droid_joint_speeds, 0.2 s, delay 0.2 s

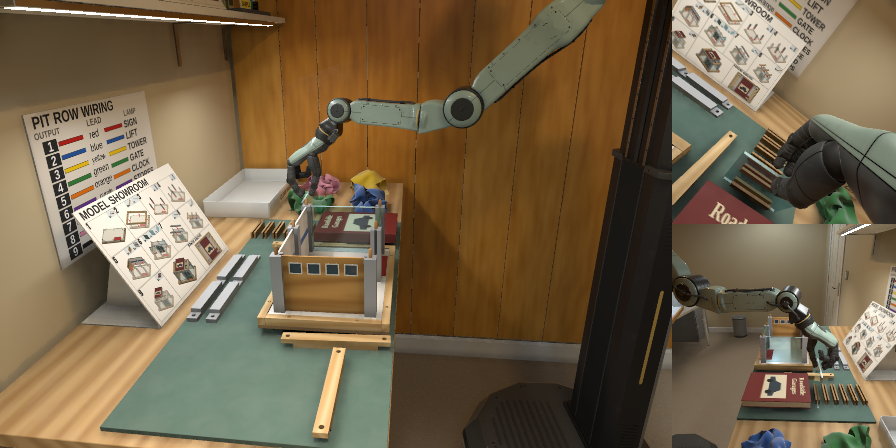R joints 15 38 56 7 -60 -13, 793 -154 151, -5 0 -100, 100 -7 -5, 13, tips 20 40 149, 31 72 149, 8 72 150, -13 48 80. Torso joints 844. Base. Camera 575 1248 581, 9 -93 -36, -100 -8 -3

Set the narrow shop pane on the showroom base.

[0.01, 0.01, -0.14, 0.02, 0.13, -0.03, 0.89, 0.000, 0.000, 0.000, 0.000, 0.000, 0.000, 0.000, 0.000, 0.000, 0.000, 0.000, 0.000, 0.000, 0.000, 0.000, 0.00]
